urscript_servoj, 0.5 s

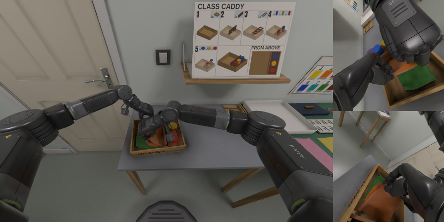R joints 76 19 -88 93 88 -45 -32, 427 101 102, 14 12 -98, -14 98 10, 0, tips 13 36 124, 24 49 125, 6 50 126, -10 43 56, -22 42 51. L joints 80 35 -87 78 103 -61 -45, 527 114 101, -1 9 -100, -14 99 9, 0, tips 16 -36 125, 24 -50 125, 6 -51 125, -10 -43 56, -22 -42 51. Torso joints 296. Base. Head 0 42. Camera 96 1 610, 72 0 -70, 0 -100 0
servoj([1.3182, 0.3273, -1.5335, 1.6156, 1.5284, -0.7910, -0.5669]) # right
rq_move(255) # right
set_thumb([0.013, 0.036, 0.124]) # right
set_index([0.024, 0.049, 0.125]) # right
set_middle([0.006, 0.050, 0.126]) # right
set_ring([-0.010, 0.043, 0.056]) # right
set_little([-0.022, 0.042, 0.051]) # right
servoj([1.4017, 0.6053, -1.5137, 1.3646, 1.7944, -1.0573, -0.7883]) # left
rq_move(255) # left
set_thumb([0.016, -0.036, 0.125]) # left
set_index([0.024, -0.050, 0.125]) # left
set_middle([0.006, -0.051, 0.125]) # left
set_ring([-0.010, -0.043, 0.056]) # left
set_little([-0.022, -0.042, 0.051]) # left
set_torso([0.296])
set_base([0.000, 0.000, 0.0000])
set_head([-0.0010, 0.7323])

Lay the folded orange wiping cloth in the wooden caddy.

servoj([1.2792, 0.2870, -1.5405, 1.5681, 1.5100, -0.7582, -0.5853]) # right
set_thumb([0.016, 0.050, 0.120]) # right
set_index([0.022, 0.044, 0.123]) # right
set_middle([0.005, 0.042, 0.122]) # right
set_little([-0.021, 0.042, 0.051]) # right
servoj([1.3781, 0.6199, -1.5216, 1.3540, 1.7773, -1.0551, -0.8135]) # left
set_thumb([0.017, -0.053, 0.119]) # left
set_index([0.022, -0.043, 0.122]) # left
set_middle([0.006, -0.044, 0.122]) # left
set_ring([-0.010, -0.043, 0.055]) # left
set_base([0.000, 0.000, 0.0003])
